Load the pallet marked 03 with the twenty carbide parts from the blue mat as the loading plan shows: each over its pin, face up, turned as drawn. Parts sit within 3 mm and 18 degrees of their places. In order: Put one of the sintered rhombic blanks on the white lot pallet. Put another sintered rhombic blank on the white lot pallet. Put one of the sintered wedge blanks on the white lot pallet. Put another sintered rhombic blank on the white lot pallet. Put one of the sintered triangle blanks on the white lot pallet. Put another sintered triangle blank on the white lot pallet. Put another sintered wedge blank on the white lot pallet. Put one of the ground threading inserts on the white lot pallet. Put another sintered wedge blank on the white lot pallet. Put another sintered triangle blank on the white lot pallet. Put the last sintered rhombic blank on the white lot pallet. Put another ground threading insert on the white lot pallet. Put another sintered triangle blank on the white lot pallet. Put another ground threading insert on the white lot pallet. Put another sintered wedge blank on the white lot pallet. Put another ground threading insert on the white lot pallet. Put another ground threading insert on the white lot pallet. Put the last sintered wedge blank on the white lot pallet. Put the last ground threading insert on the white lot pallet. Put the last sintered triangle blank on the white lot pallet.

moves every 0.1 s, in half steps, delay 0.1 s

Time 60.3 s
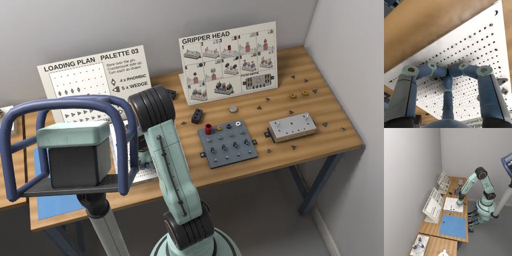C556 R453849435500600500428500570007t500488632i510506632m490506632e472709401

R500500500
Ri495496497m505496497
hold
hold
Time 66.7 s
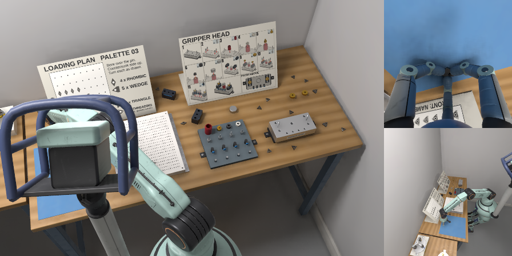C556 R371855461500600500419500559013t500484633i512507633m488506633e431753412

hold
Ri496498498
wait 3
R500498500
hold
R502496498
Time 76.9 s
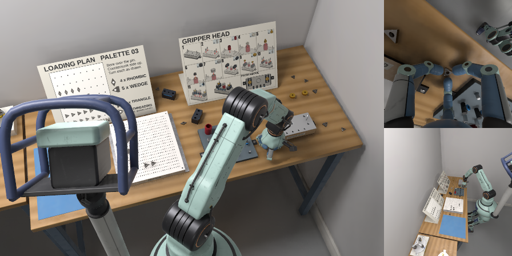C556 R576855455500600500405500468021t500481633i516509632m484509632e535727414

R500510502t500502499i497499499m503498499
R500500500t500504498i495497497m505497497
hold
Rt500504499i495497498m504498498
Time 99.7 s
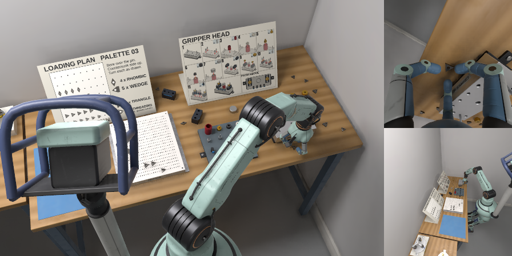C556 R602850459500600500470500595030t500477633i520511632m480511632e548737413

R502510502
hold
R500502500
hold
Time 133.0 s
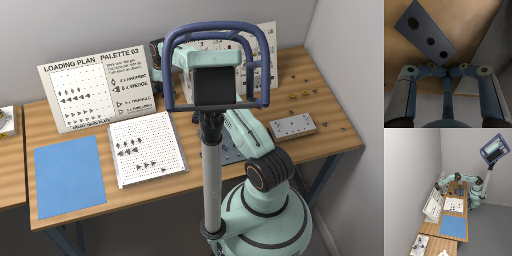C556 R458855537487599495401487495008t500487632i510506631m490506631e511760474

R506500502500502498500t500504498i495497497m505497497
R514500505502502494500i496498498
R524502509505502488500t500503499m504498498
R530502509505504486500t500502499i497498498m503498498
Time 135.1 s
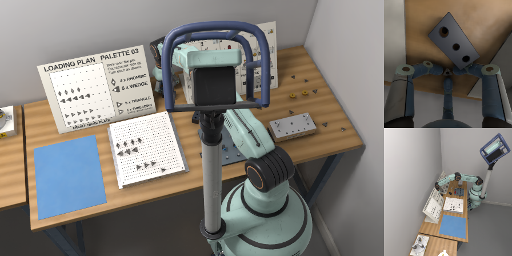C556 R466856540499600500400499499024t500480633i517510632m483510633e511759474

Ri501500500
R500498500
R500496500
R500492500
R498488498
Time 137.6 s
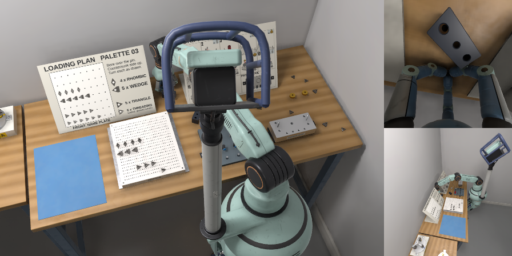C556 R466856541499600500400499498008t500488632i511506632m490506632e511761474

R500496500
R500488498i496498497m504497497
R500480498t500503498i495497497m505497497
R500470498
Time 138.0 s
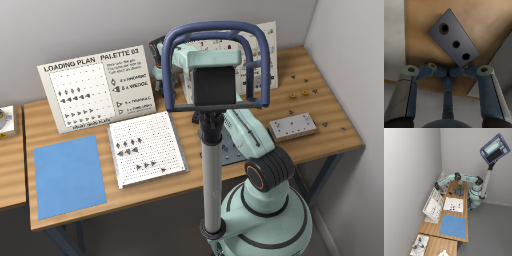C556 R466855541500600500400500498008t500488632i510506632m490506632e511760474

R502466494
R503462486
R505462476
R510468460
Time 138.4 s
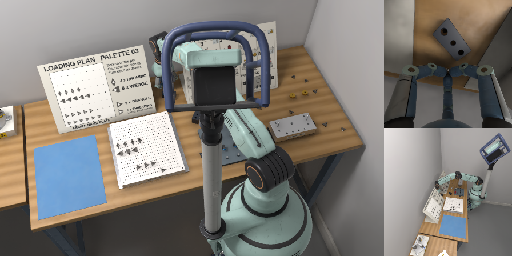C556 R466848539499600500400499498008t500488632i510506632m490506632e512753472

R515476445
R519484429
R524492419
R526496413
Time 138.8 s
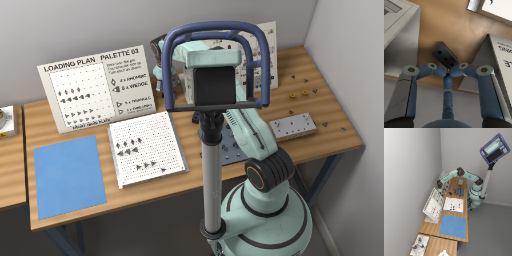C556 R470842527499600500400499498008t500488632i510506632m490505632e515738466

R524498415
R513500439498502500500
R502500464498506500500
R492500460498512498500
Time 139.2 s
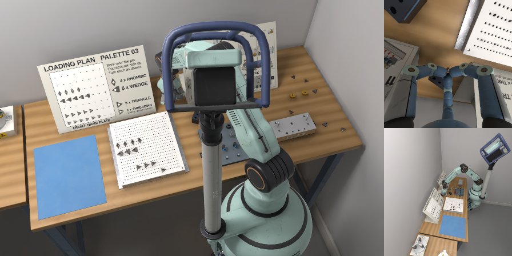C556 R475842509499600500400499499008t500488632i510506632m490505632e518725456

R489500439498518498500
R484498411498524500500
R481496387498532500500
R480496377498536500500
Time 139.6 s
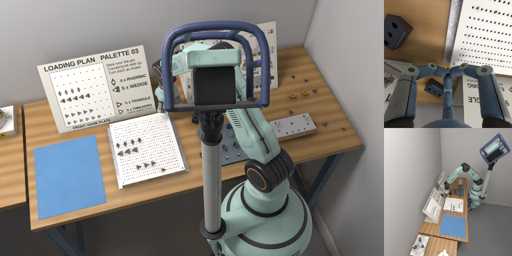C556 R472842494500600500401500515008t500488632i510506632m490505632e517719448

R480498375498536500500
R480498375498536500500
R478496375498534500500
R478498373498536502500
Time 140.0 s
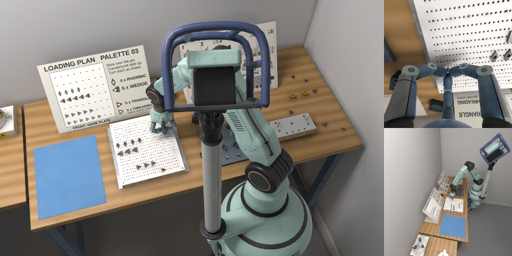C556 R469841470500600500408500538008t500488632i510506632m490506632e516713439

R480500373498536500500
R480500377498534500500m504496496
R479506383498532500500
R484512405498526502500
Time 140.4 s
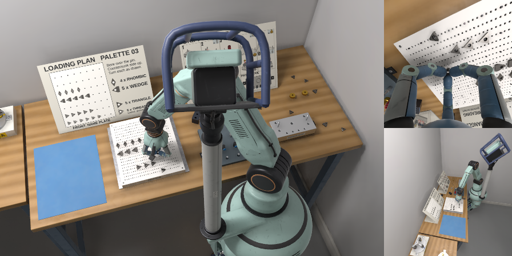C556 R465841442500600500421500561008t500488632i510506632m490505632e514709427

R489516437498518502500
R493518470496510500500
R496516490
R498512500
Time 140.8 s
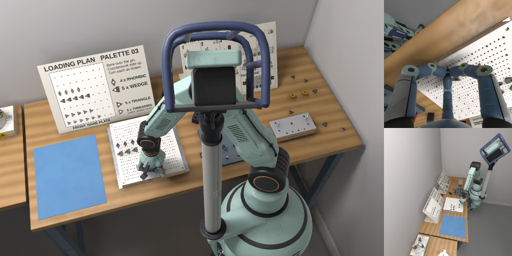C556 R463844427500600499431501573008t500488632i510506632m490505632e510710421

R500506500
R500502500
hold
hold
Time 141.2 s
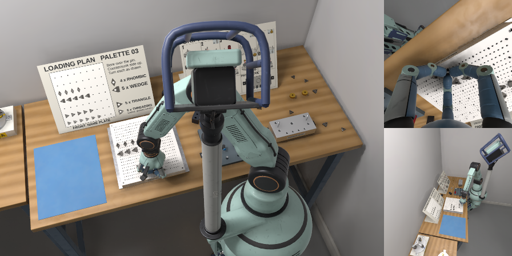C556 R462846427500600499431501573008t500488632i510506632m490505632e509710422

R504504504
R506508506
R504508504
R502508502502500500500
R500510500
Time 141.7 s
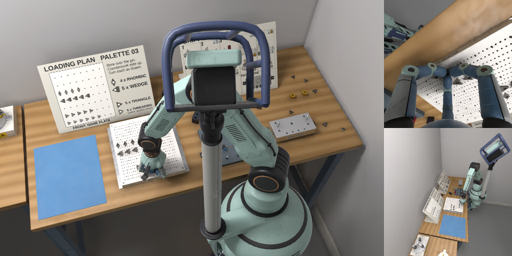C556 R463847428500600499431501573008t500488632i510506632m490505632e509711422

R500510500
R500508500
hold
hold
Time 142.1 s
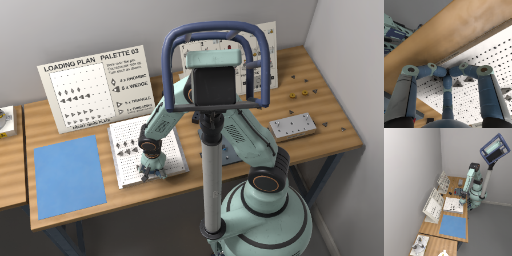C556 R463849428500600500431500573008t500488632i510506632m490505632e507712423

R500500500
hold
Ri496496496m504497497
hold
Rt500502499i497498498m503498498
R500502500t500501500i499500500m501500500
Rt500498500i501501500m498501500
Rt500496500i503502500m496502500
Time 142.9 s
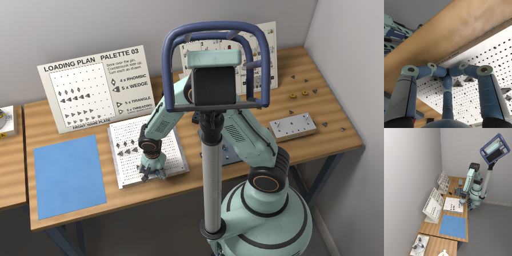C556 R463849428500600500431500573008t500488632i510506632m490505632e507712423

Rt500491500i508505500m492505500
Ri508505501m493505501
Rt500495501
hold
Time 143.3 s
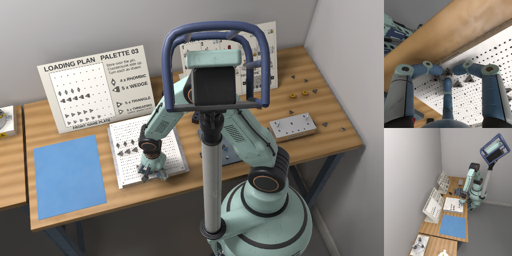C556 R463849428500600500431500573024t500479632i517510632m483510632e507712423

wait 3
R500498500
R500494500
R500486500
R508476504
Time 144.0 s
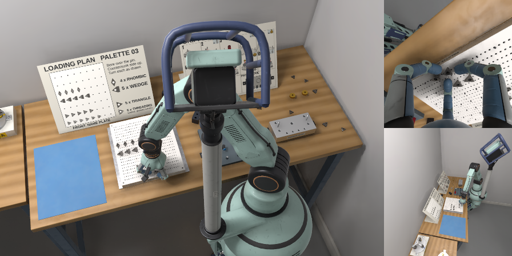C556 R463848428500600500431500573027t500478633i519511633m482510632e508711422

R521466515
R543464532
R571470555
R593480570
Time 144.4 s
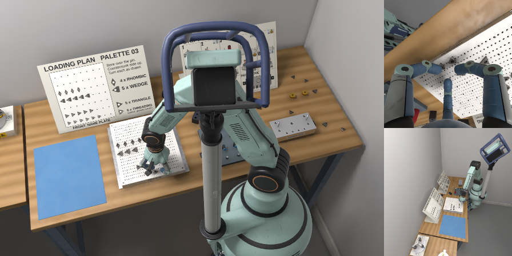C556 R468842431500600500431500572027t500478633i519511633m482510632e515707423

R601488577
R603494577
R602498579
R604498579
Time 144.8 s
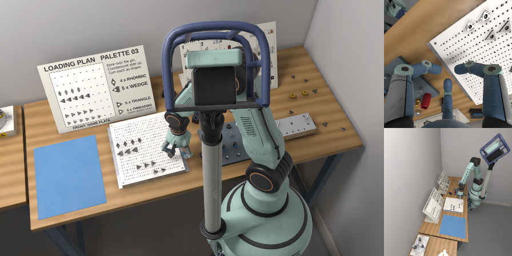C556 R489839447499600499431500573027t500478633i519511633m482510632e529702427

R605498577
R604500579
R604500579
R602500579
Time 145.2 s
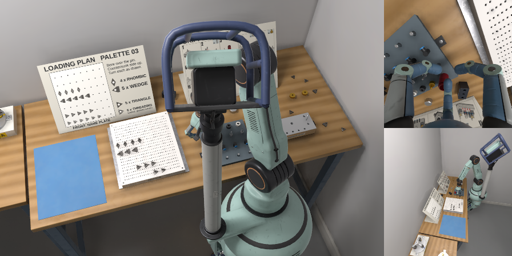C556 R511838464498600498431500573027t500478633i519511633m482510632e540701432

R604498579
R605498577502500496500
R605500577
R603500577
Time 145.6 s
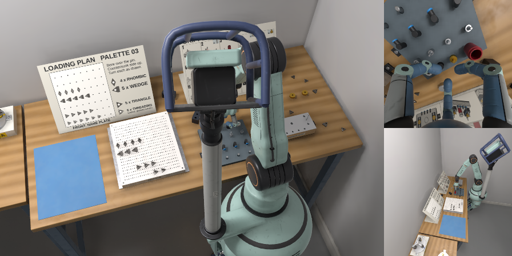C556 R533838481498600499431500573027t500478633i519511633m482511632e547702438

R604500579
R603504577
R603508577
R593514568
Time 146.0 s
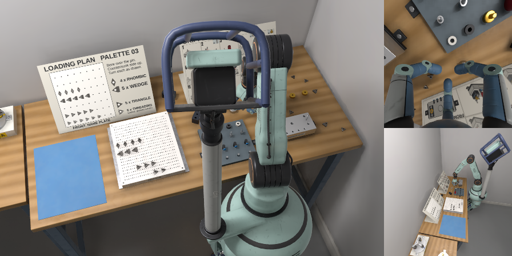C556 R555838498499600499431500572027t500478633i519511633m482511632e555706447

R568520551
R541524532
R517522513
R504516504
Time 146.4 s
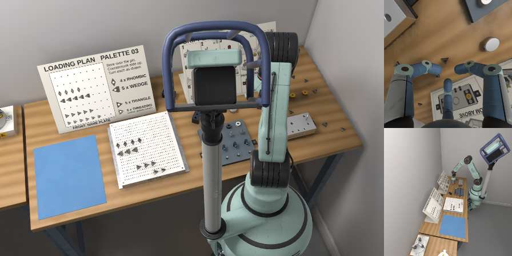C556 R570842510499600499431500573027t500478633i519511633m482511632e562712456

R500510500
R500506500
hold
hold
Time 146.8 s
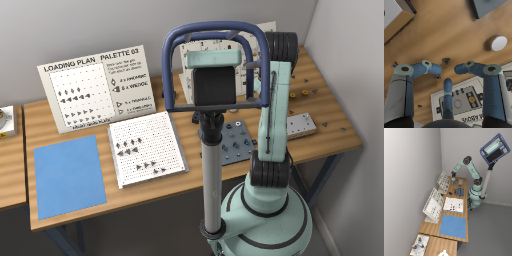C556 R571844510499600499431500573027t500478633i519511633m482511632e562714458

R500500500500506500500
R500502500500514500500
R500504500500526500500
R500506498500538500500
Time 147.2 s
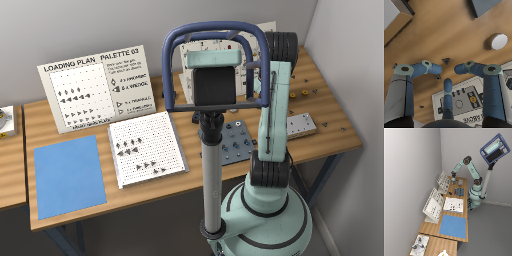C556 R571844510499600499435500576027t500478633i519511633m482511632e562714458

R502508498500558500500
R502510496500574500500
R502514496500578500500
R502518498500576500500
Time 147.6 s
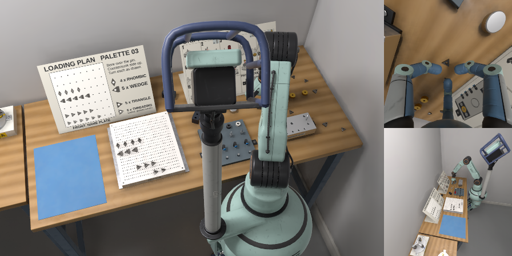C556 R571846510500600499472500596027t500478633i519511633m482511632e562714459

R502522498500554500500
R500524498500532500500
R500520500500514500500
R500514500
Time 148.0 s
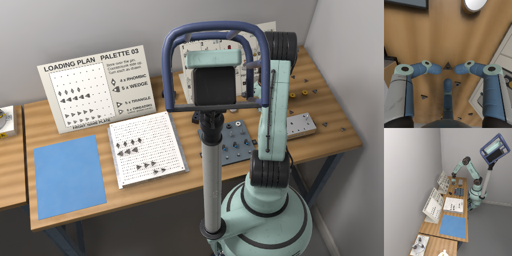C556 R571851509500600499515501599027t500478633i519511633m482511632e563717462

R500508500
R500504500
R500502500
hold
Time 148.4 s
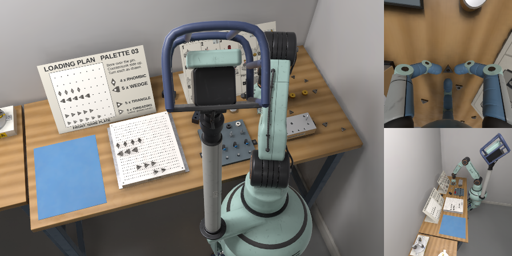C556 R571853509500600499515501599027t500478633i519511633m482511632e563718463

hold
R502508500500502500500t500506500i496497500m504498500
R504516500
R502518500t500505500i496497500m504498500
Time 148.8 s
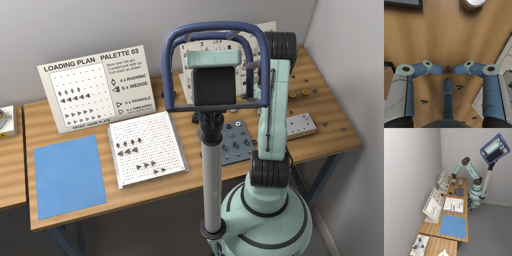C556 R572854509500600499516501599023t500481633i517510633m483510633e563718463

R500514500t500504500i495498500m504498500
Rt500504500i495498500m504498500
R500504500i496498500m504498500
Rt500504500i496498500m504498500
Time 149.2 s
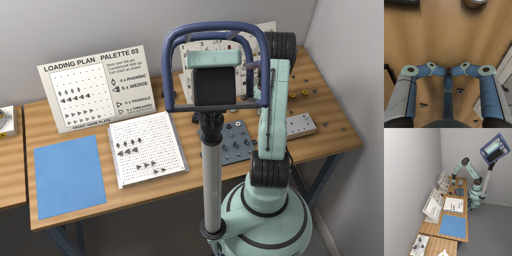C556 R572856509500600499516501599011t500487632i512507632m488507632e563720465

Rt500504500i496498500m504498500
Rt500500499i499499499m501499499
Rt500501498i497498497m503498497
Ri496498497m504498497
R500504500m503498498
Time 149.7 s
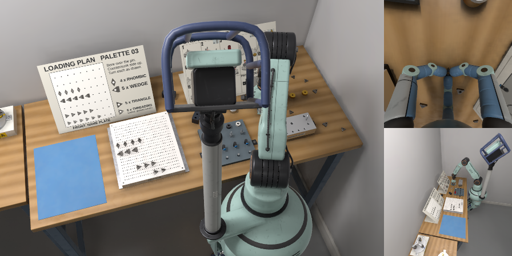C556 R572856509500600499516501599008t500488632i510506632m490506632e563720465

Ri497498498
R500500500
R500498500
R500498500
R500496500
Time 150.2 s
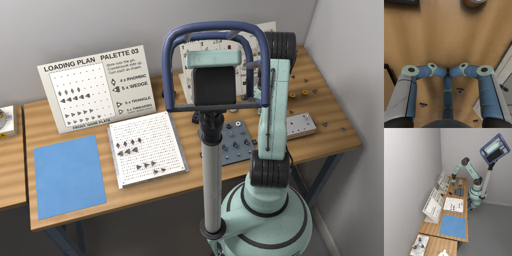C556 R572856509500600499516501599008t500488631i510506631m490506631e563720465

R500488500t500502499i496498498m504498498
R498478500t500503499
R494460496t500504498i495497497m505497497
R484444491500498500500
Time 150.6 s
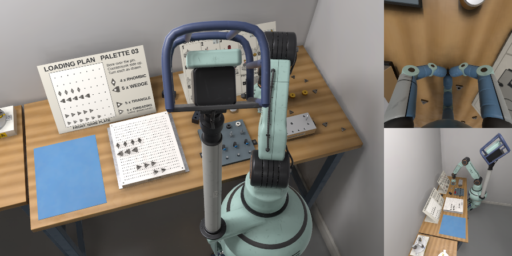C556 R571852509500600499516501599007t500488632i510506632m490506632e563718463

R457434476500490500500
R426436458500484500500
R404454445500482500500
R395474441498480500500
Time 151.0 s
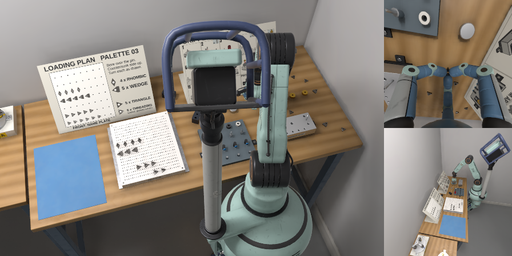C556 R560839502500600500508500600007t500488632i510506632m490506632e558709451

R391488439498478502500
R389498439498476502500
R389500437498476502500
R389500437500478502500
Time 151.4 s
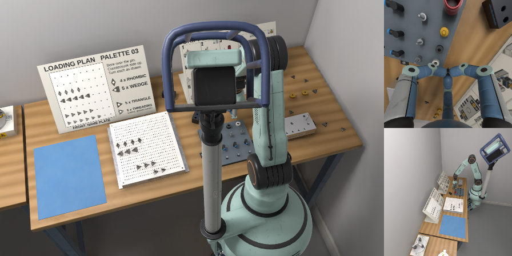C556 R536836489501600500490500600007t500488632i510506632m490506632e549703441

R389500437500478502500
R387502435498478502500
R387502437498478502500
R387500437498476502500
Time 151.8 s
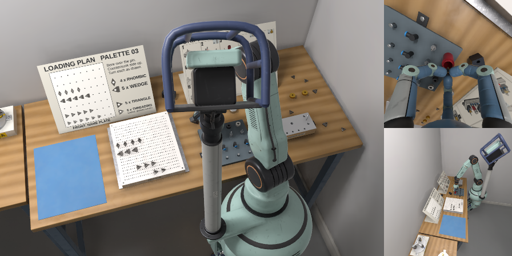C556 R509836473501600500472500596007t500488632i510506632m490506632e538702434

R389500437498476504500
R387502435498478504500
R387502435498478502500
R387500435498476502500
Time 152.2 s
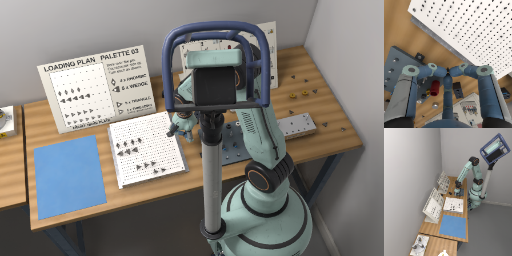C556 R489836460501600500458500591007t500488632i510506632m490506632e531703432

R387500435498478502500
R389502437500478502500
R389504437500478502500
R389506435498478502500
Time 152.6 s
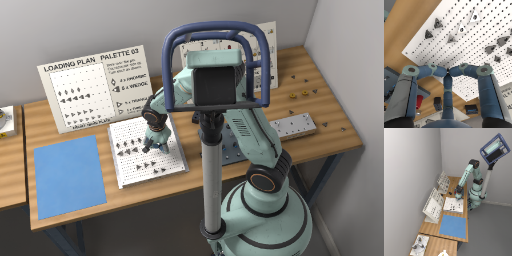C556 R465836446501600500443500582007t500488632i510506632m490506632e519707428

R389512437498478502500
R397522441498478502500
R424532456498484502500
R455536476500490502500
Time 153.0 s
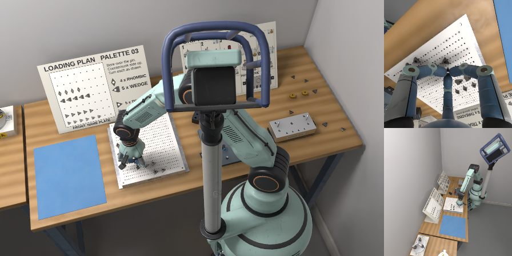C556 R442839433501600500430501572007t500488632i510506632m490506632e504714423

R480530489
R494520496
R498512500
R500508500
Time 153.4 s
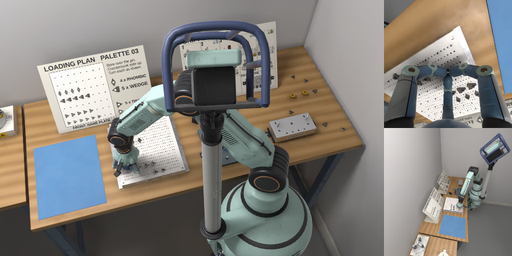C556 R438845431500600500428500570007t500488632i510506632m490506632e498719422

hold
hold
hold
R502508502
R502514502
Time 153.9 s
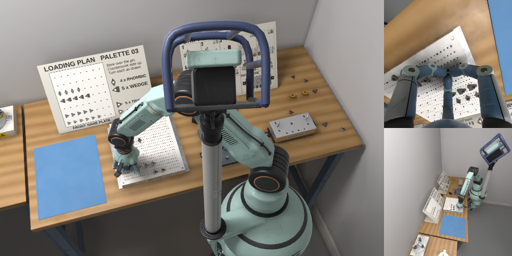C556 R438846431500600500428500570007t500488632i510506632m490506632e497720422

R502514502
R500512502
R500508500
R500504500
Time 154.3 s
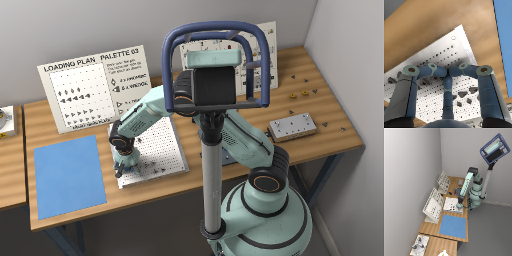C556 R439848431500600500428500570007t500488632i510506632m490506632e496721423

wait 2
Rt500502499i497499498m503498498
Rt500501500i499500500m501500500
Rt500498500i502501500m498501500
Rt500495500i504502500m496502500
Rt500491500i508504500m492504500
R500500500t500493501
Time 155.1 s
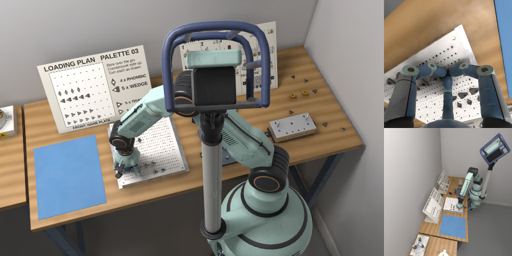C556 R439849431500600500428500570013t500485632i512507632m488507632e496722423

Ri504503501m496503501
hold
Rt500499500
R500498500
R500492500
